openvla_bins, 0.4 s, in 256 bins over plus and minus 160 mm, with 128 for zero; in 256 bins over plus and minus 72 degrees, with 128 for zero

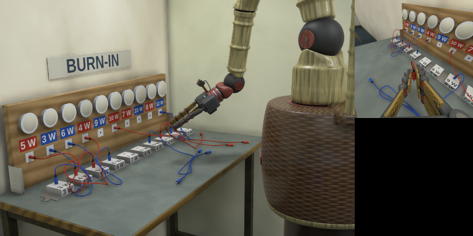R -3 23 1586, -81 58 -5, -28 -32 91, 10. Base. Camera 1309, -3 -98 -22

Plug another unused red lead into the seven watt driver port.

53 143 142 117 147 163 0 128 128 128
